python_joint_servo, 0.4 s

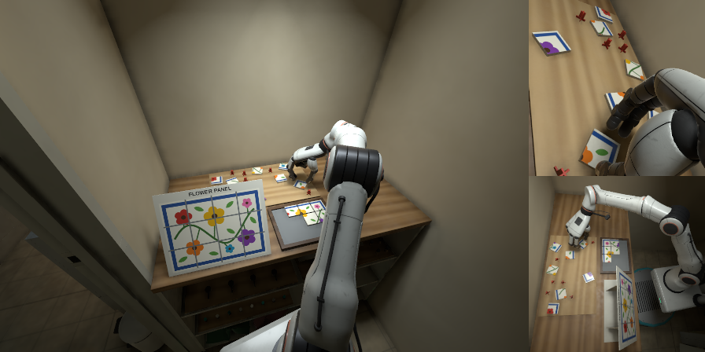R joints 41 40 70 16 82 -120, 643 -333 912, 0 0 -100, 76 65 0, 47, tips 21 32 176, 33 100 178, 9 100 178, -14 57 94, -31 56 84. Torso joints 438. Base. Camera 21 121 1517, 72 -30 -62, -39 -92 0
arm.servo_j([0.722, 0.699, 1.213, 0.278, 1.435, -2.086])
arm.gripper.move(0.047)
arm.move_thumb(0.021, 0.032, 0.176)
arm.move_index(0.033, 0.100, 0.178)
arm.move_middle(0.009, 0.100, 0.178)
arm.move_ring(-0.014, 0.057, 0.094)
arm.move_little(-0.031, 0.056, 0.084)
torso.move(0.438)
base.move(0.000, 0.000, 0.000)

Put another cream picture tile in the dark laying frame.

arm.servo_j([0.722, 0.717, 1.224, 0.293, 1.413, -2.104])
arm.move_thumb(0.022, 0.033, 0.177)
arm.move_little(-0.030, 0.056, 0.084)
